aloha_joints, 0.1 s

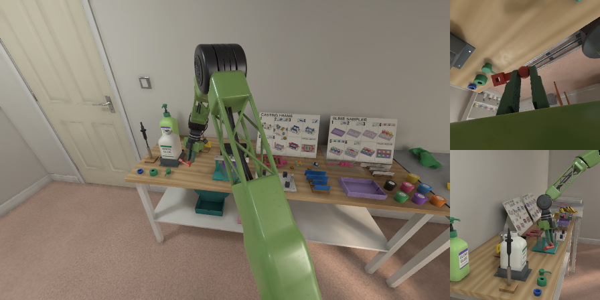R joints -10 41 95 21 53 41, 849 207 116, -17 27 -95, -72 -69 -6, 18. Torso joints 536. Base. Head -12 33. Camera 27 176 718, 82 -17 -54, -21 -98 0
[-0.171, 0.720, 1.655, 0.373, 0.930, 0.724, 0.17, 0.536, 0.000, 0.000, 0.000, -0.209, 0.576]

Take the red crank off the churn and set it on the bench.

[-0.209, 0.681, 1.747, 0.158, 0.728, 0.849, 0.00, 0.536, 0.000, 0.000, 0.000, -0.207, 0.576]
